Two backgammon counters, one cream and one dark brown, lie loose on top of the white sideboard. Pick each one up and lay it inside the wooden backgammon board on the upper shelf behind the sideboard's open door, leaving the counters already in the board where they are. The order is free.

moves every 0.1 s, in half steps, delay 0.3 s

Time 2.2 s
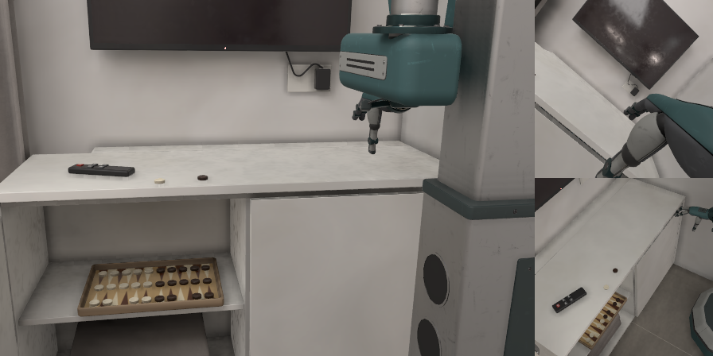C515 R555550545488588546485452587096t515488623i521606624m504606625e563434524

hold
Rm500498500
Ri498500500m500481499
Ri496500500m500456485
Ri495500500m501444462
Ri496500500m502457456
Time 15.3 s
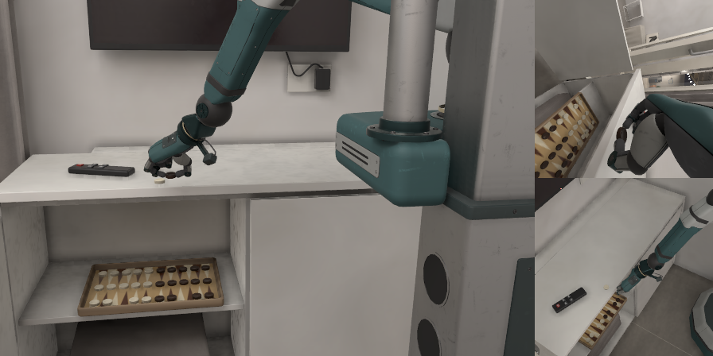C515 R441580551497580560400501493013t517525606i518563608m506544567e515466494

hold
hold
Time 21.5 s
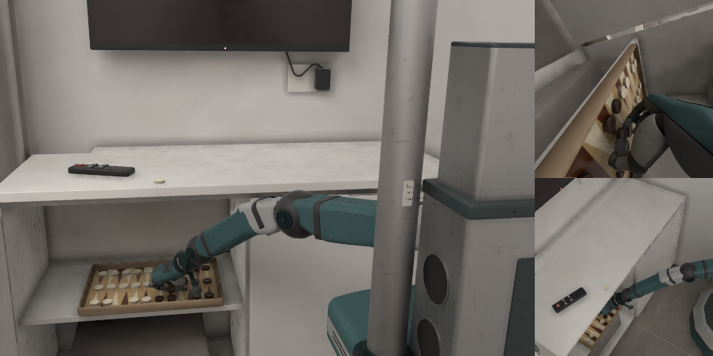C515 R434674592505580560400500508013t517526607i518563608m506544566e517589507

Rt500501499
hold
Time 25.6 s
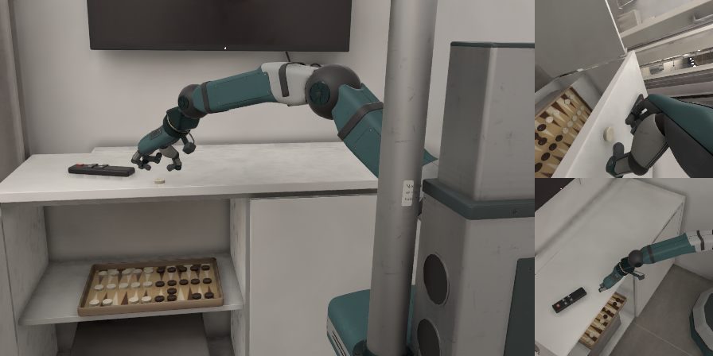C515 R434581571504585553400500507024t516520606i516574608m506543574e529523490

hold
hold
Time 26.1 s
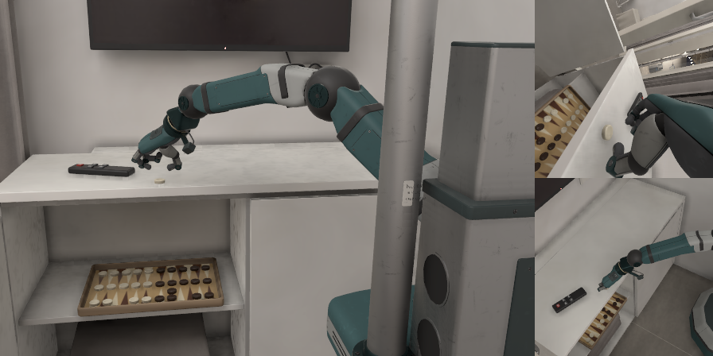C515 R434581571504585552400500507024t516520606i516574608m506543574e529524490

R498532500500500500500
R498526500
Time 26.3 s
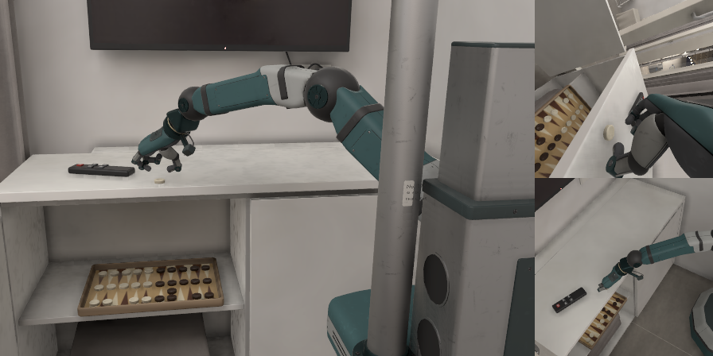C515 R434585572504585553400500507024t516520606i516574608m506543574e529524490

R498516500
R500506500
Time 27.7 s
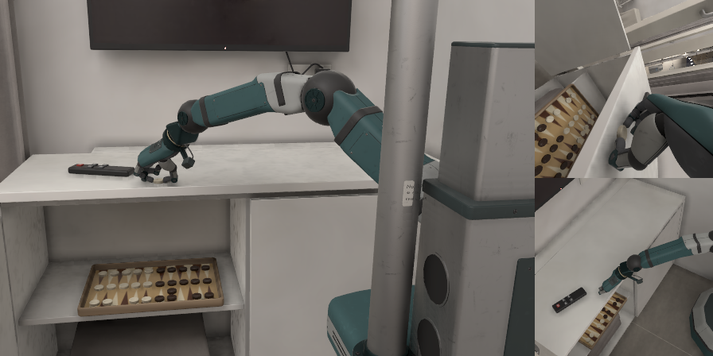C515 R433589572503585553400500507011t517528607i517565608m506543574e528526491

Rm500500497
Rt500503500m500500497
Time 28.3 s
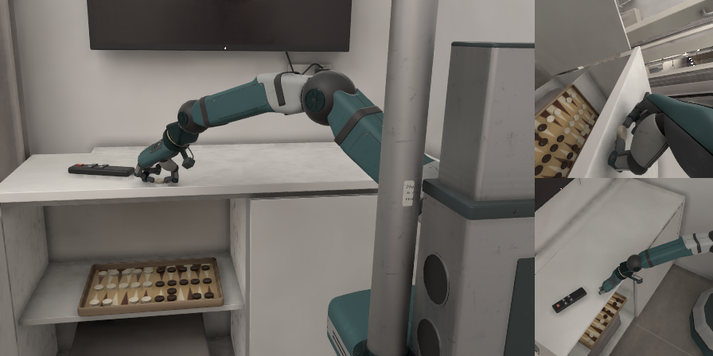C515 R433589572503585553400500507012t517526606i518564607m506543569e528526491

R500484498t500501499m500500497
R500472498t500500499i501497499m500501498
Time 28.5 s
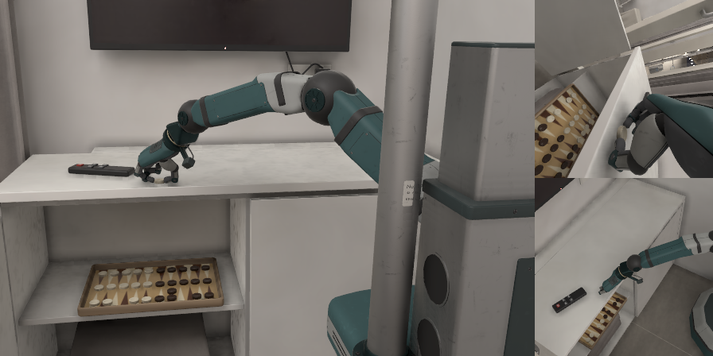C515 R433589572504585553400500507012t517527606i518564607m506543566e528526491

R501466496t500499499m500501500
R501474496m500501502
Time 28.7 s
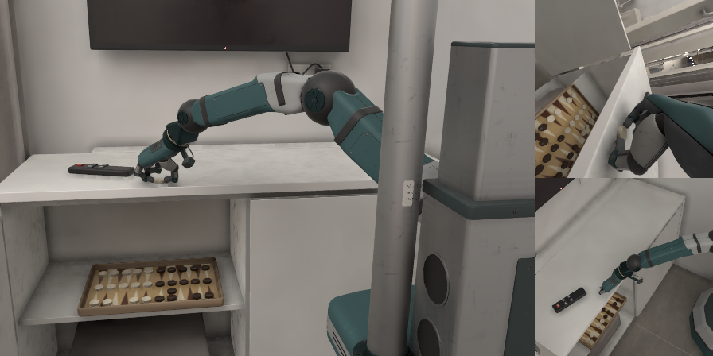C515 R433587572504585553400500507012t517527606i518564607m506543565e528526491

R500480498m500500503
R500488498t500502500i500498500
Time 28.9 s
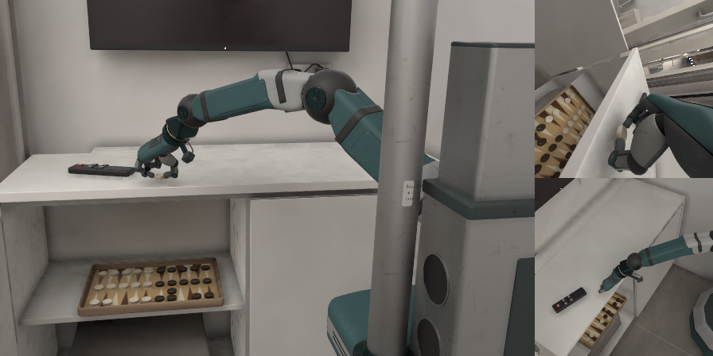C515 R433584571504585553400500507013t517526606i518563607m506544564e528525490

hold
hold
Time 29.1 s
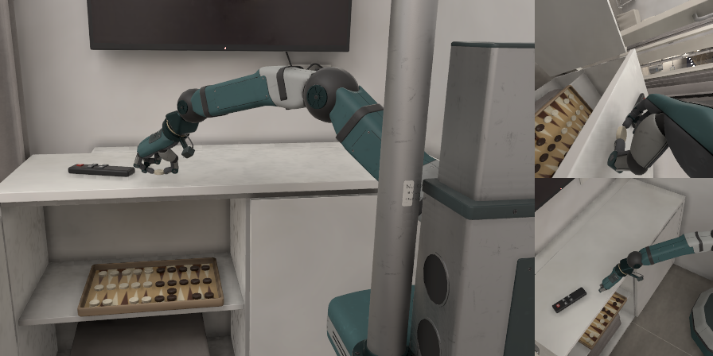C515 R433582571503585553400500507013t517525606i518563607m506544566e529524490

hold
hold
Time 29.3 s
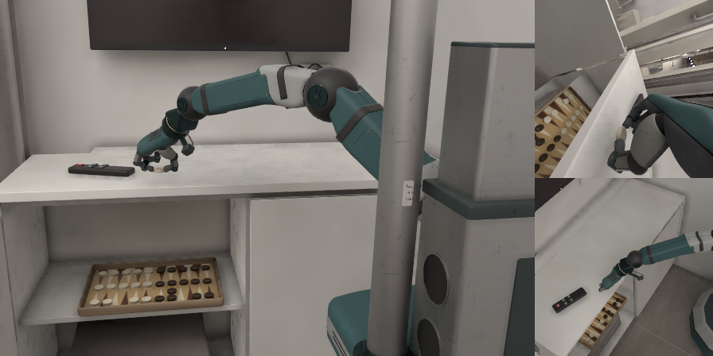C515 R433582571503585553400500507013t517526607i518563608m506544567e529524490

R506496474500496500500
R514494445500494500500
R522494421500492500500
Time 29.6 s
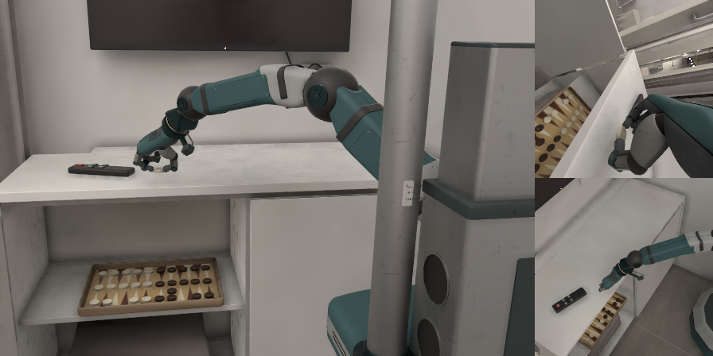C515 R433582571503585553400500507012t517526607i518563608m506544567e529524490

R526510412500490500500
R526544428502492500500
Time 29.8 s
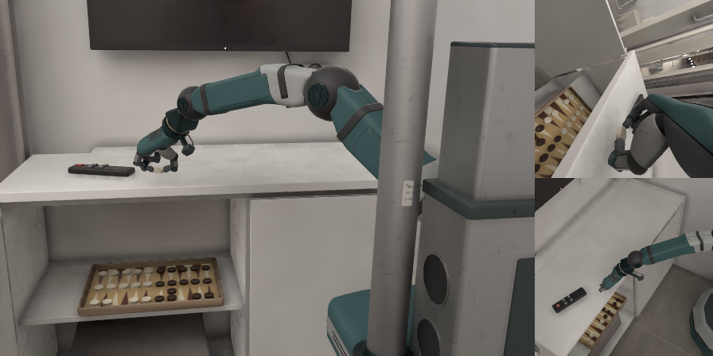C515 R434581567503585553400500505012t517526607i518563608m506544567e531519486

R525578457502494500500
R520600481i501497498
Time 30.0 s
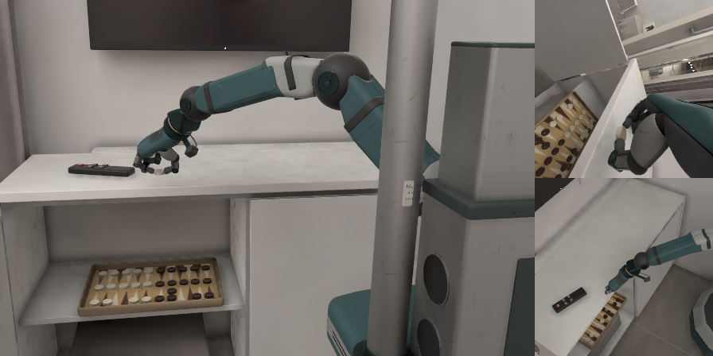C515 R436581558501585553400500502012t517526607i518563608m506544567e536513480

R517604494502498500500i500497498
R517606502
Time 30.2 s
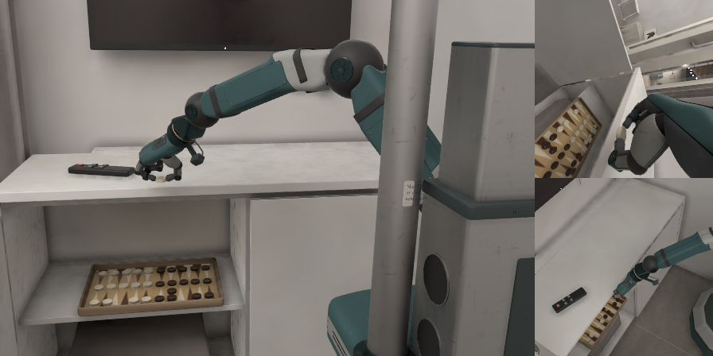C515 R440590551499584555400500498012t517526607i518563608m506544567e537512479

R517606502502500500500i500497499m500500501
R517604502504500499500
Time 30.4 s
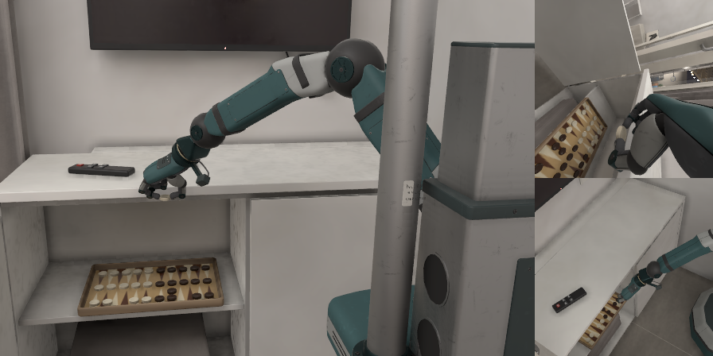C515 R441598550499584555400500498012t517526607i518563608m506544567e535514480

R517604502504498499500
R519606502504500501500
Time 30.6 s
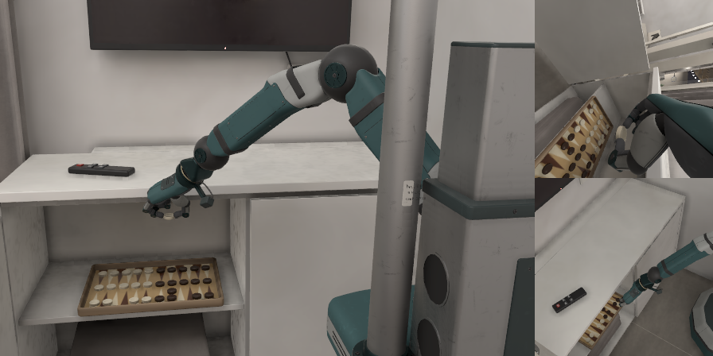C515 R443610550499583556400500498012t517526607i518563607m506544567e532517483

R517606504504500501500
R516604508
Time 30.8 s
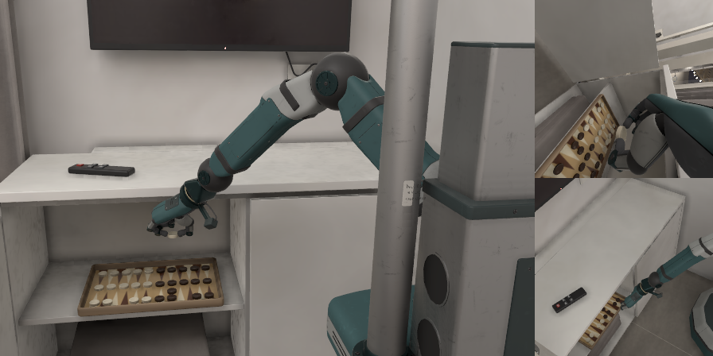C515 R445622550499582557400500498012t517526607i518563608m506544568e529521486

R516602517504502499500
R512596534504504501500
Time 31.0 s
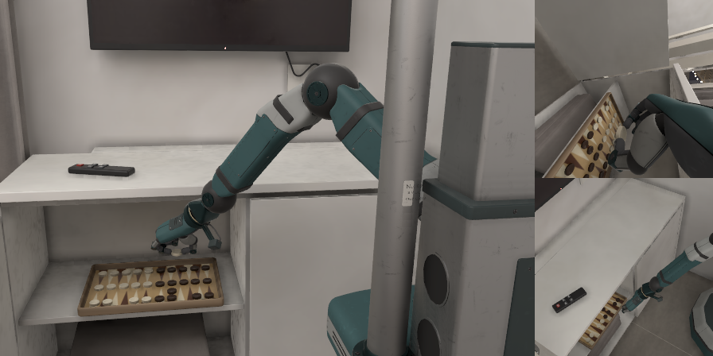C515 R447633551499582558400500498012t517526607i518563608m506544568e525527489

R506588552502506501500
R503570573502508500500
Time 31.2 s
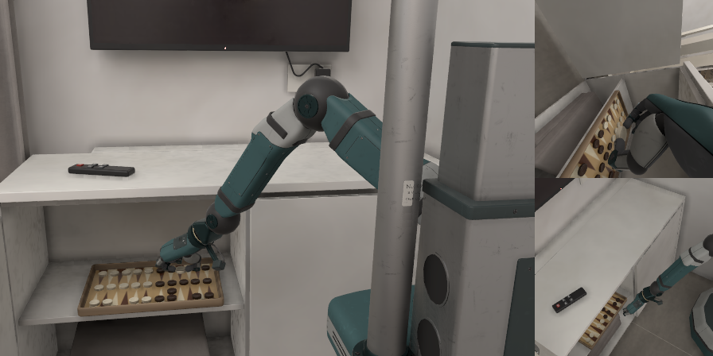C515 R449645552499581559400501498012t517526607i518563608m506544568e522534493

R496548589502510500500
R493534600500512502500
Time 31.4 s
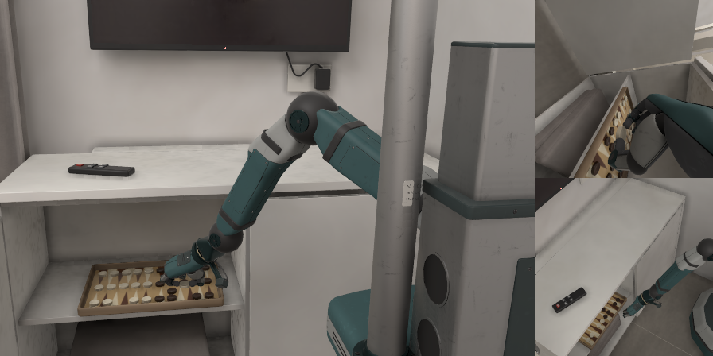C515 R450655557500580560400500500012t517526607i518563608m506544568e519542497

R491528601500512502500
R491522593500510500500t499501499i501496498m500500499
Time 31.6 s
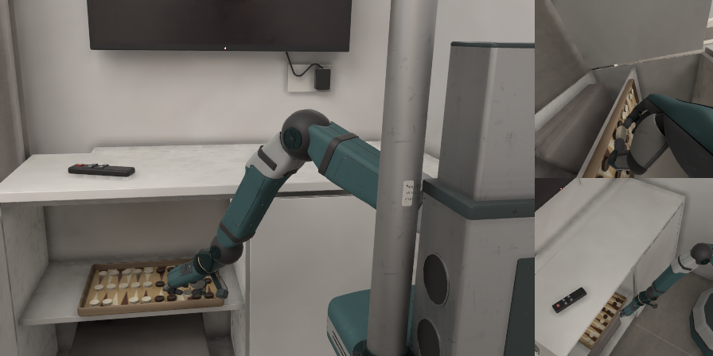C515 R450663568503580560400501504012t517526607i518563608m506544568e519550502

R493516584502508500500
R492514572502506501500
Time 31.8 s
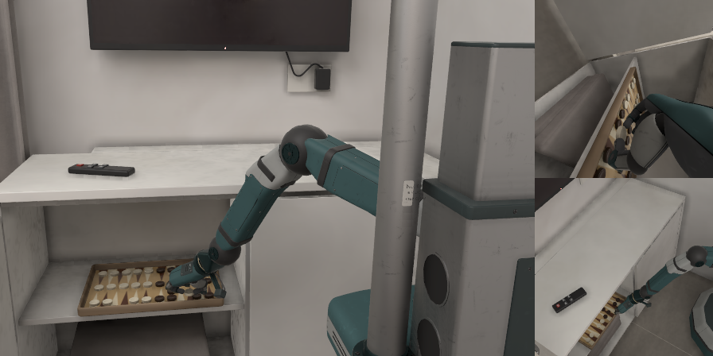C515 R449666577505580560400500508012t517526607i518563608m506544568e519559506

R493514559500506502500m500500499
R495516538
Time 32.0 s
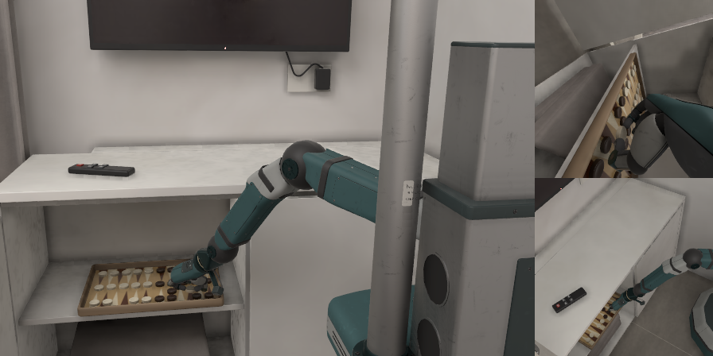C515 R449669586507580559401501511012t517526607i518563608m506544568e520567509

R498518519
R499518506502500500500
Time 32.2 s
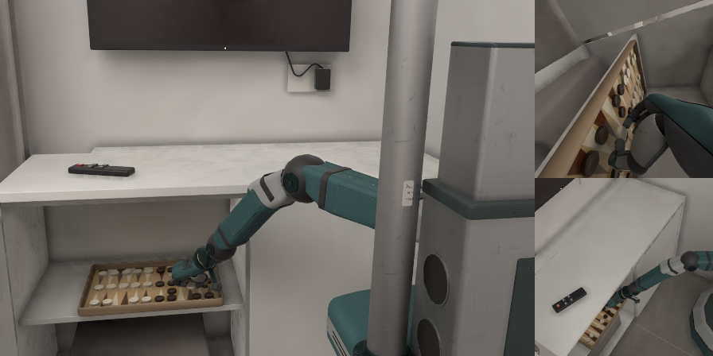C515 R448671594509580559401500514012t517526607i518563608m506544567e521574511

R499514502i500497499
R500508500m500500501
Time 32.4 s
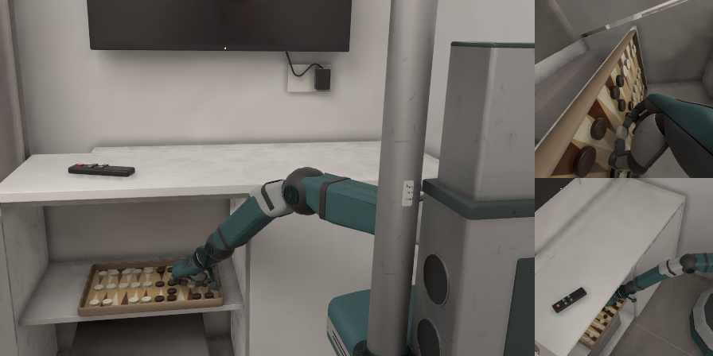C515 R448673597509580559401500515012t517526607i518563608m506544566e521579512

R500504500
R500504500500500500500
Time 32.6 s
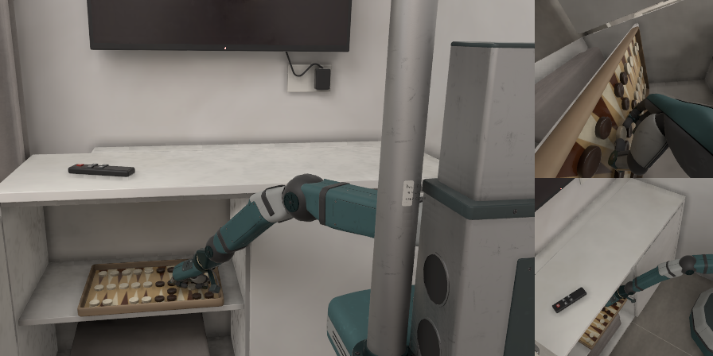C515 R448675598509580560401500515012t517526607i518563608m506544566e521581512

hold
Rt500500499i500498499
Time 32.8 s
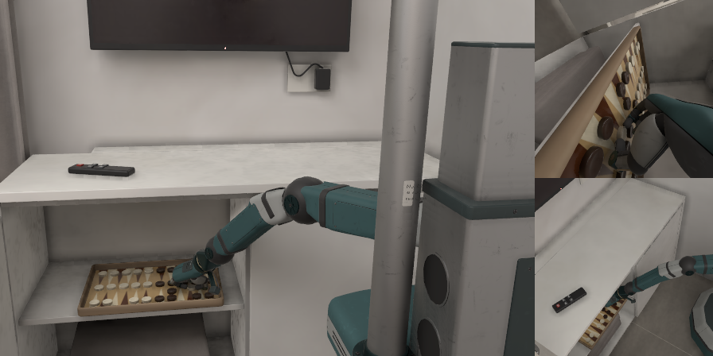C515 R447675598509580560401500515013t516526607i518563607m506544567e521581512

R500502500t500500499i500499500
R500498500t500499500i500501500
Rt500497500i500504500
R500496500t499495501i499506500
R501480494t500495500i499507500m500500503
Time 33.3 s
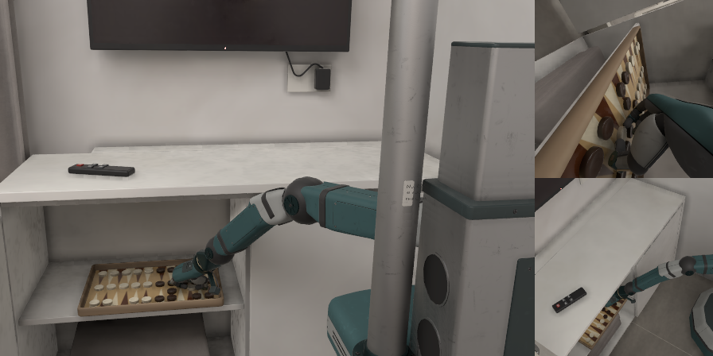C515 R447675598509580560401500515013t516526606i518563607m506544567e521581512

R502464483500498500500t500499500m500500505
R506464455500496500500m500500505
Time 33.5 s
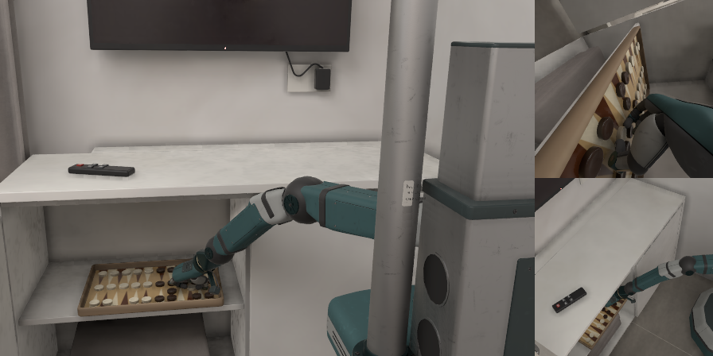C515 R447675598509580560401500515016t516524606i518565607m506544567e521580512

R511474425500494500500m500500504
R520474411498494500500
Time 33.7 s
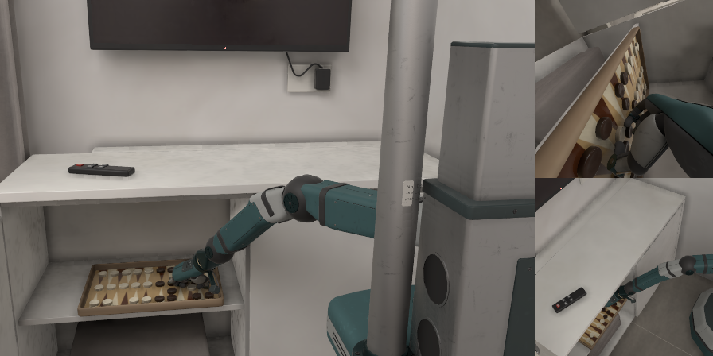C515 R447672596509580560401500514021t516521607i517570607m506544569e521575511

R528470409496496499500
R532468410494496499500m500500501
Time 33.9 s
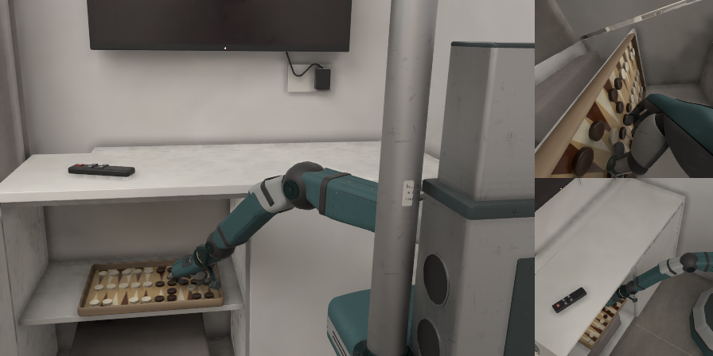C515 R448668590507579560401500512021t516522606i517571607m506544572e520565509

R532468408494496499500
R534468410494496499500
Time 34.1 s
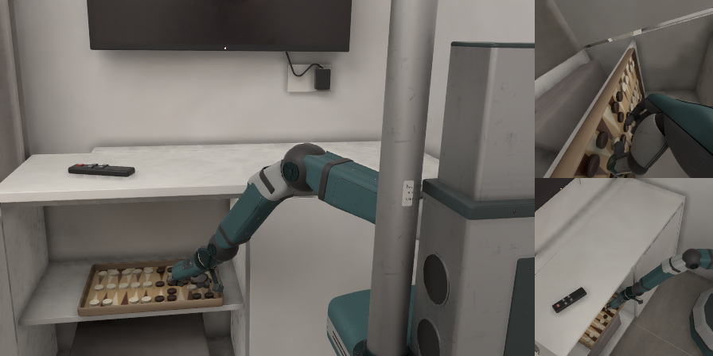C515 R451665580506580560401500510021t516522606i517571607m506544574e520555506

R533468412494496499500
R529472421494496499500
